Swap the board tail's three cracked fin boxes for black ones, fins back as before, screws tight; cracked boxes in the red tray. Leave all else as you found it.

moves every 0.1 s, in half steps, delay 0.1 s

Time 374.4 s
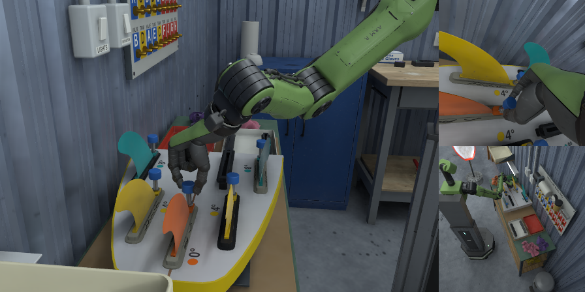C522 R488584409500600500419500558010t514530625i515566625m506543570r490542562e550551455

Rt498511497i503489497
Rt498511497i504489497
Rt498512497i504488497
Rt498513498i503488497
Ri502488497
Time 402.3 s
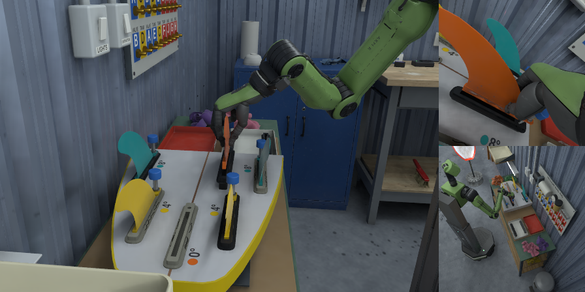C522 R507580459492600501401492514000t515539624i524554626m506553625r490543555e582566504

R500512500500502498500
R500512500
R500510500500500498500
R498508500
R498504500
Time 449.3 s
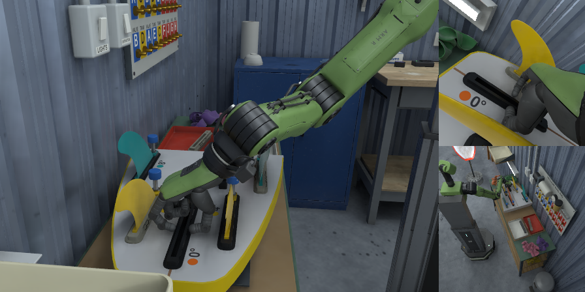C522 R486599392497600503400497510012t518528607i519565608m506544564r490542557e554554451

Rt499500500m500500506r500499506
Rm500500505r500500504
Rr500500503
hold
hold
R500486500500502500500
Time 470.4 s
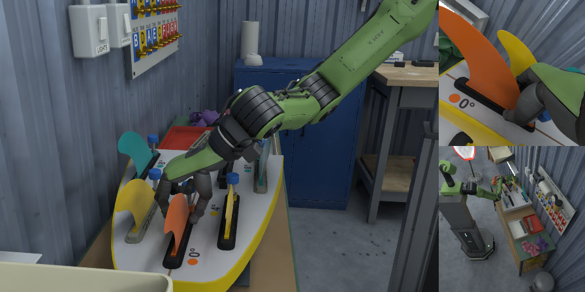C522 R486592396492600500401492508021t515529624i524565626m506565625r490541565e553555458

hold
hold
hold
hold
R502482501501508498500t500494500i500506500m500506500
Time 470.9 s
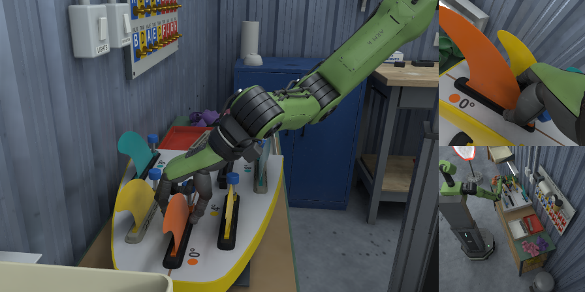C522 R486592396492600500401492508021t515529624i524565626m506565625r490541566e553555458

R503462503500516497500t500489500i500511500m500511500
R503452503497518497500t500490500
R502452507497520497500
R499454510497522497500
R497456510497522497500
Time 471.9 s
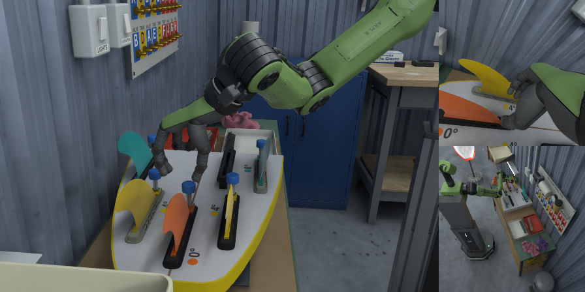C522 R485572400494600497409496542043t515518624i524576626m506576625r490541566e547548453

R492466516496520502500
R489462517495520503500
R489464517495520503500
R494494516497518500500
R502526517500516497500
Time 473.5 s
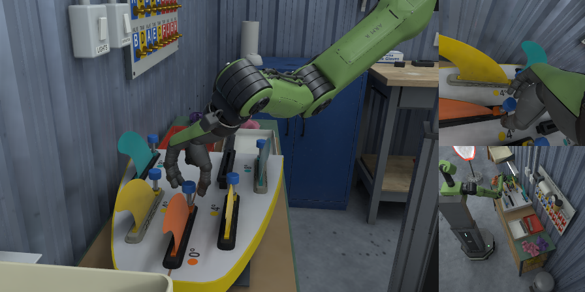C522 R488584409500600500422500563043t515518624i524576626m506576625r490541566e549550454

Rt500497501i499505501m499496498
Rt500488502i497514502m499483488
Rt500478501i494523500m499470468
Rt501476498i494522497m500475459
Rt501483497i495514496m501482465
Ri497506498
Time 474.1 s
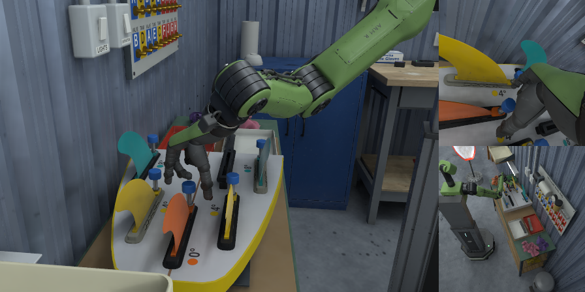C522 R488584410500600500422500563065t515493625i517602625m505545587r490541566e549550454

Rm501498493
Rm500500495
Rt500503501i500496501
Rt500511501i500489501
Ri500485501
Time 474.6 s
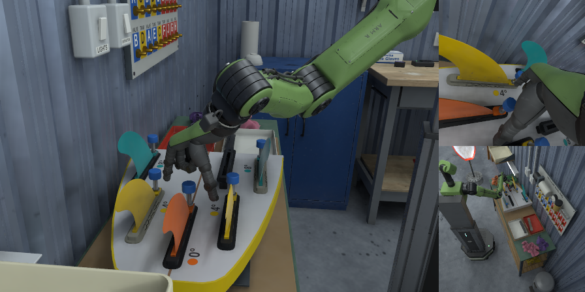C522 R488584409500600500422500563068t516490624i515602625m506543575r490541566e549550454

Rt500512500i500486500
Rt499511500i499487500
Rt500512500i500487500
Rt500513500i500487500
Rt500511500i500495500
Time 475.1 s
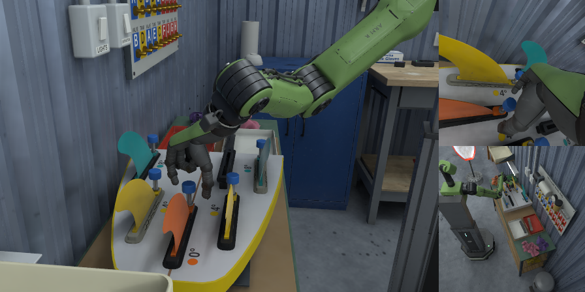C522 R488584409500600500422500563039t515508625i515581625m506544575r490541566e549550454

Rt500510500i500496500
Rt500503499i500493499m500500499
Rt502520495i503475494m500500497r500500498
Rt500502500i500498500m501500500r500499500
Rt501517496i502486496m500500499r500500499
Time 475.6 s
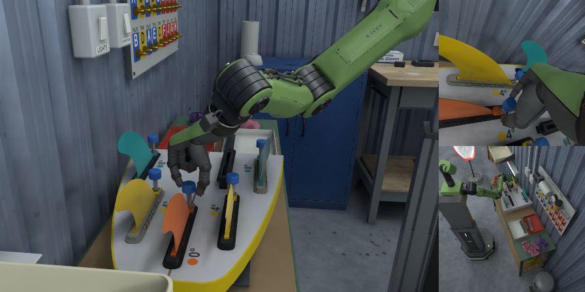C522 R488584409500600500422500563015t516524623i516565624m506543573r490541565e549550454

Rt499493502i499509502m500500502r500500501
Ri499510502
Rt499490502i498510502
Rt499497500i499502500
Rt500501500
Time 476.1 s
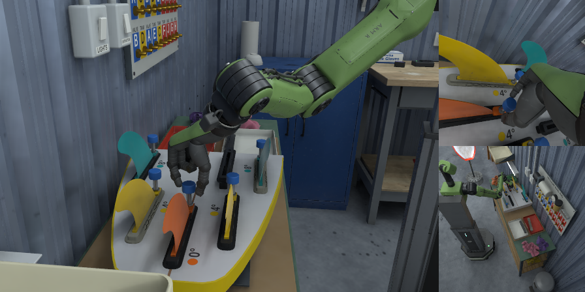C522 R488584409500600500422500563023t515521625i515574626m506543574r490540566e549550454

Ri500498499
Rt500507500i500493500
Ri500494500
Rt500506500i500494500
Rt500505500i500494500
Rt500505500i500494500
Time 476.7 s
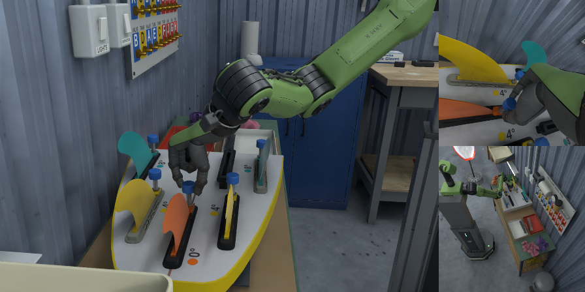C522 R488584409500600500422500563012t515528625i515567626m506543574r490540566e549550454

Rt500502499i500497499
Rt500506498i501493498m500500498r500500499
Rt501511497i502489497m500500497r500500497
Rm500500497
Rt501511497i502489497m500500497r500500497
Rm500500497r500500497
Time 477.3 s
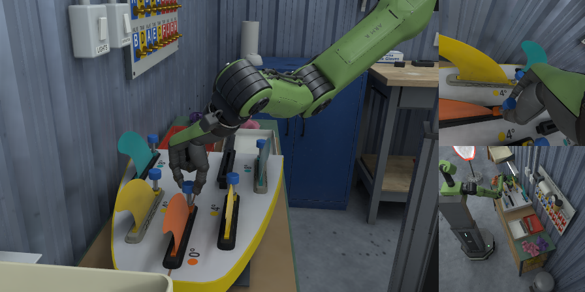C522 R488584409500600500422500563010t515529625i515565626m506543571r490540563e549550454

Rm500500497
Rm500500497r500500497
hold
Rm500500497r500501497
hold
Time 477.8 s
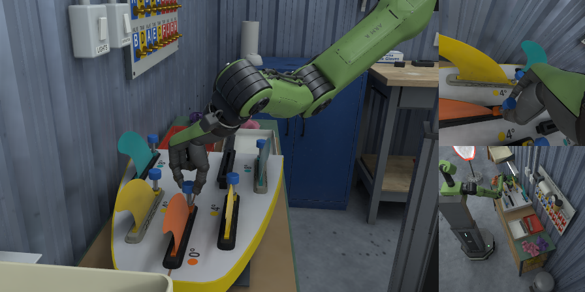C522 R488584409500600500422500563010t515529624i515565626m507544567r490540559e549550454

Rm500500497r500501498
hold
hold
Rm500501499r500502499
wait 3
Rt501505499i501495499m500500501r500499501
Rt500496500i500504500m500500502r500499502
Rt498495500i502505500m500500503r500499503
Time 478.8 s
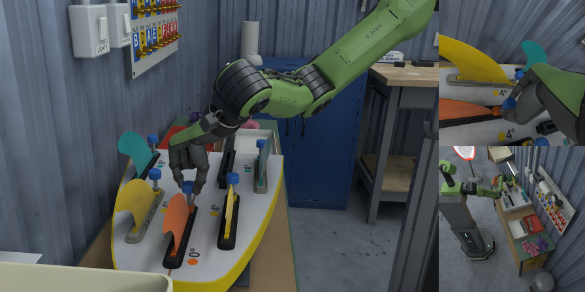C522 R488584409500600500422500563011t515529624i515565626m507545563r490543556e549550454

Rt493498500i507502500m500500503
Rt487502500i512498500r500500502
Rt486507500i513493500m500500502
Rt491508500i509492500r500500501
Rt499509500i502492499m500500502r500500501
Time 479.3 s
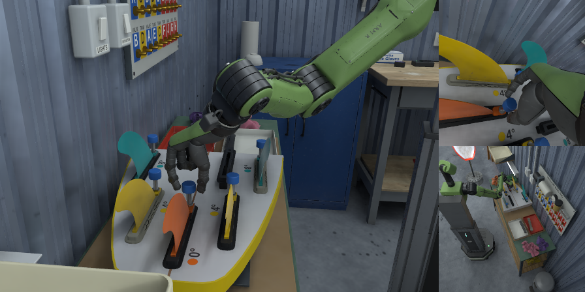C522 R488584409500600500422500563012t502528625i528566626m507545567r490542559e549550454

Rt506511499i495490498
Rt509511499i493489497r500500501
Rt510506500i495492498
Rt510506499i495493497
Rt510506499i494493497
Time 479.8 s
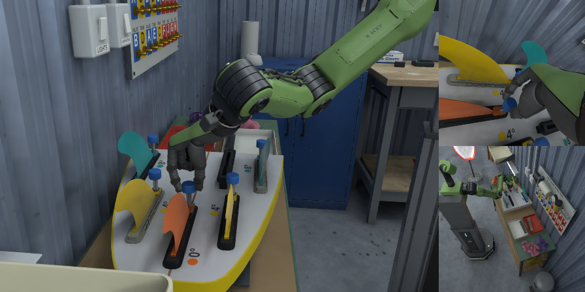C522 R488584409500600500422500563001t502536625i529559626m507545569r490542561e549550454

Rt511506498i494493497
Rt511507498i493492497m500500501
Rt512508497i494492497r500500501
Rt512510497i494491497
Ri495490497
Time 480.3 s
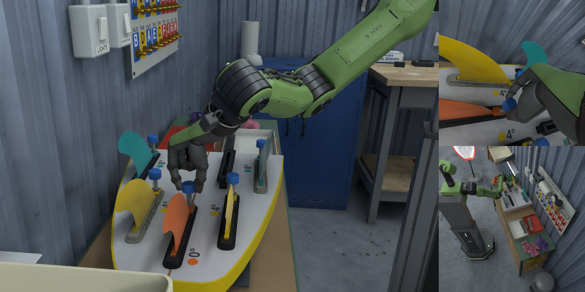C522 R488584409500600500422500563009t508530625i521563626m507544570r490542561e549550454

Rt508512497
Rt503499500i498501500
Rt501496499i499504500
Rt500496499i499505499
Rt496497499i504503499
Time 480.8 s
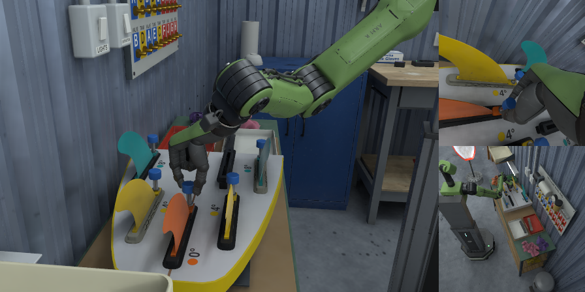C522 R488584409500600500422500563013t516527625i515566626m507545570r490542562e549550454

Rt489501500i511500500
Rt485505500i515495500
Rt486508500i513492500
Rt494509500i505492500
Rt503510500i497490499
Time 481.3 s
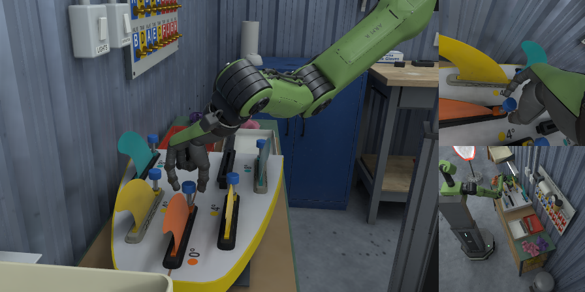C522 R488584409500600500422500563008t499530624i532563626m507545570r490542562e549550454

Rt509512499i493488497
Rt510507500i494492498
hold
Rt510506499i495493497
Rt510506498i494492496
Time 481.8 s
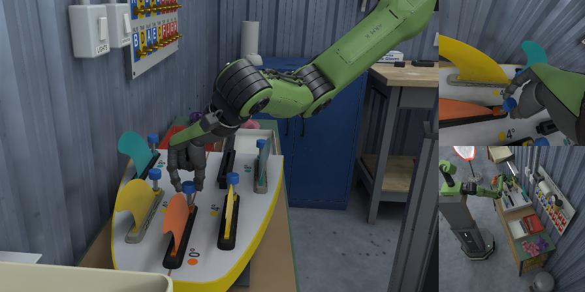C522 R488584409500600500422500563002t503535625i528560626m507545570r490542562e549550454

Rt511506497i493492496
Rt512508497
Rt512509497i494491497
Rt511511497i495490497
Rt509512497
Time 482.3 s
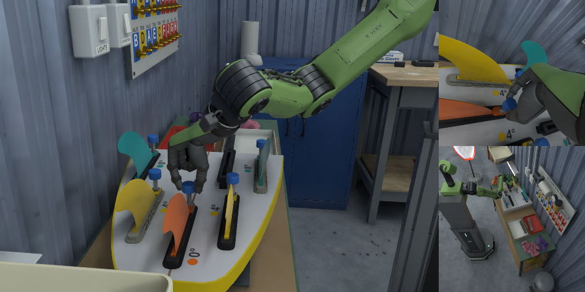C522 R488584409500600500422500563010t511529625i519564626m507545570r490542562e549550454

Rt504500500i497501500
Rt503497500i499503500
Rt502496500i499505500
Rt499497500i502503500
Rt491499500i507501500
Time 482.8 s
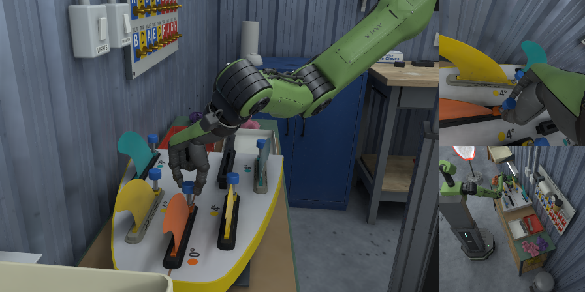C522 R488584409500600500422500563015t517526625i515568626m507545570r490542562e549550454

Rt485504500i513496500
Rt484507499i514493499
Rt491508499i508492499
Rt501509499i501491499
Rt507511499i495489498
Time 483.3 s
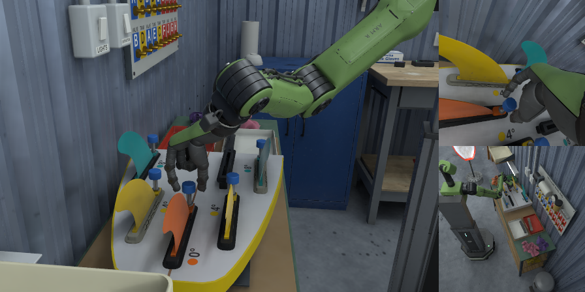C522 R488584409500600500422500563006t499532624i531561625m507545570r490542562e549550454

Rt509511499i494489497
Rt509506500i495493498
Rt510506500i495493498
Rt510506499i494493497
Rt511506498i494493497
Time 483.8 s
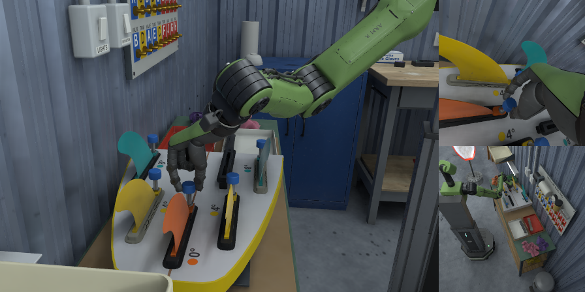C522 R488584409500600500422500563002t503535625i528559626m507545570r490542562e549550454

Rt512507497i493492496
Rt512508497i493492496
Rt512510497i494491497
Ri496489497
Rt507512497
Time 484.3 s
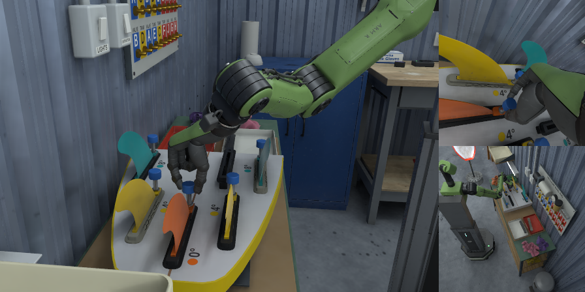C522 R488584409500600500422500563010t512529625i518564626m507545570r490542562e549550454

Rt502498500i498501500
Rt502495500i499504500
Rt500496500i500504500
Rt494498500i505503500
Rt487502500i511499500
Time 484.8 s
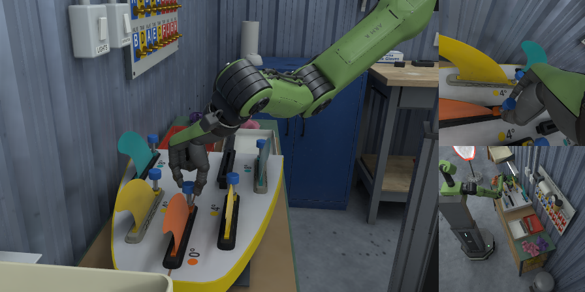C522 R488584409500600500422500563016t516526625i515568626m507545570r490542562e549550454

Rt485506500i515494500
Rt488508500i511492500
Rt497509499i504492499
Rt505511499i497490498
Rt509511499i494489497
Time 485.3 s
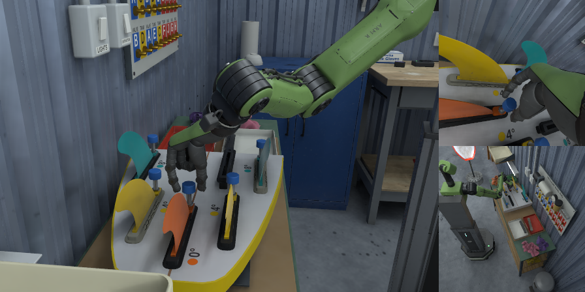C522 R488584409500600500422500563005t499533625i531561626m507545570r490542562e549550454

Rt510506500
Ri495493498
Rt510506499i494493497
Rt510506498i493493497
Rt511507498i493493497
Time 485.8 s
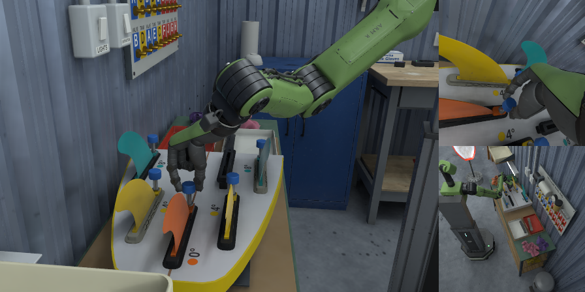C522 R488584409500600500422500563003t503534625i527560626m507545570r490542562e549550454

Rt512508497i494492497
Rt511509497i494491497
Rt511511497i495490497
hold
Rt504500500i498501500
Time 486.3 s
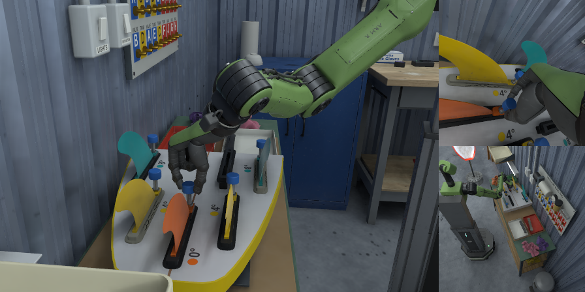C522 R488584409500600500422500563010t513529625i517564626m507545570r490542562e549550454

Rt502497499i499504499
Rt501496499i499505499
Rt497497500i502503500
Rt490500500i509500500
Rt485504500i514495500
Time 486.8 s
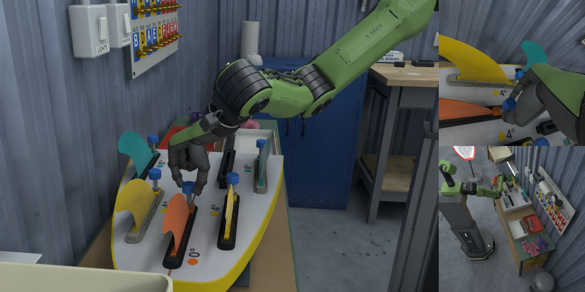C522 R488584409500600500422500563017t514525625i516569626m507545570r490542562e549550454

Rt486508500i514492500
Rt493508500i507492500
Rt502510499i499491499
Rt508511499i494489498
Rt509510499i494490497
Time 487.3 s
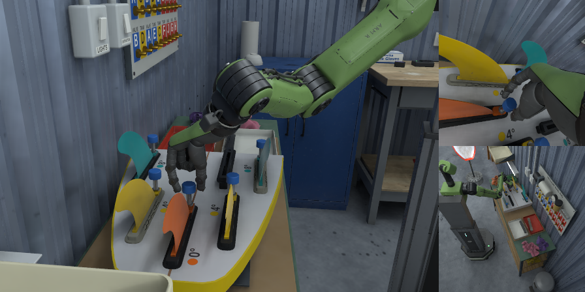C522 R488584409500600500422500563003t500534625i531559626m507545570r490542562e549550454

Rt510506500i495493498
Rt510506499i495493497
Rt511506499i494493497
Rt511507498i493493497
Rt512507497i493492496
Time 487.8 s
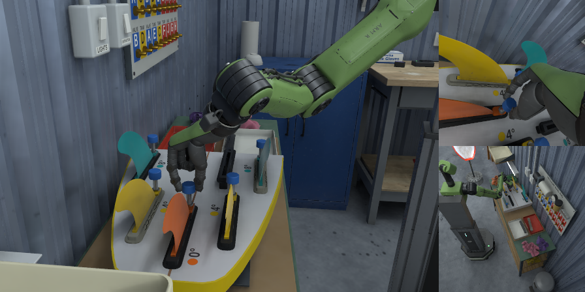C522 R488584409500600500422500563004t504534625i527561626m507545570r490542562e549550454

Rt512509497i494491496
Rt511510497i495490497
Rt509511497i496489497
Ri498489497
Rt502498500i498502500
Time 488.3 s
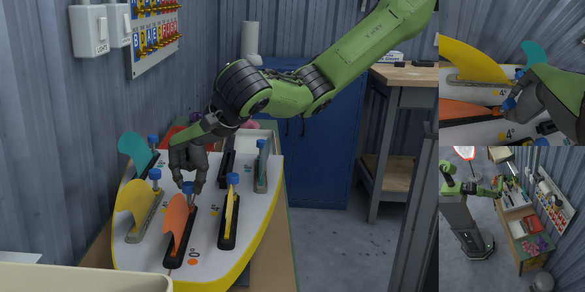C522 R488584409500600500422500563010t515529625i515565626m507545570r490542562e549550454

Rt501495500i499505500
Rt500496500i501504500
Rt493498500i506502500
Rt487503500i513498500
Rt484507500i515494500
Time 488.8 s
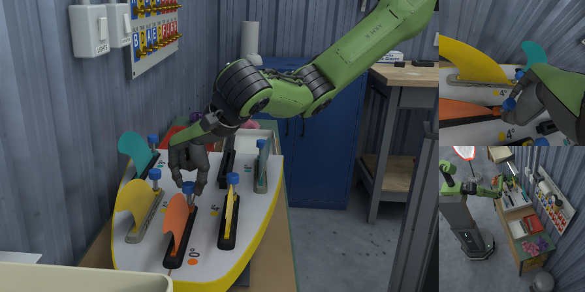C522 R488584409500600500422500563017t514525625i517569626m507545570r490542562e549550454

Rt490508499i510492499
Rt498509499i502491499
Rt506511499i495490498
Rt509511499i493489497
Rt510506500i495492498
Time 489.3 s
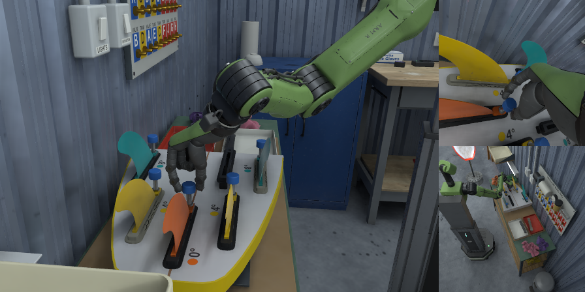C522 R488584409500600500422500563001t501535624i530559625m507545570r490542562e549550454

Ri496493498
Rt510506499i495493497
Rt511506498i494493497
Rt511507497i493493496
Rt512508497i493492497
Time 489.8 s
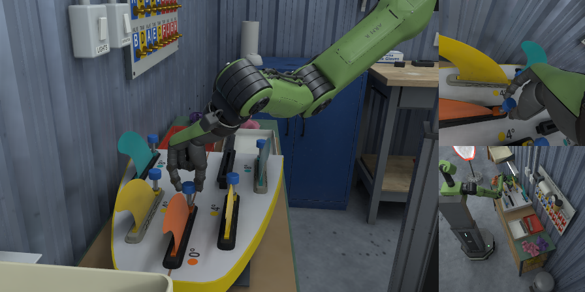C522 R488584409500600500422500563005t504533625i526561626m507545570r490542562e549550454

Rt512509497i494491497
Rt510511497i495490497
Rt508512497
Rt503499500i498501500
Rt502496499i499504500
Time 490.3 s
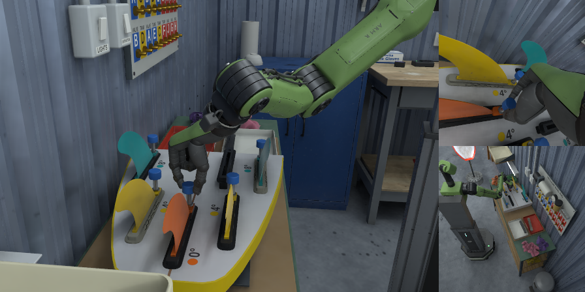C522 R488584410500600500422500563011t515529625i515565626m507545570r490542562e549550454

Ri499505500
Rt496497500i504503500
Rt488501500i510499500
Rt484505500i515495500
Rt487508500i513493500
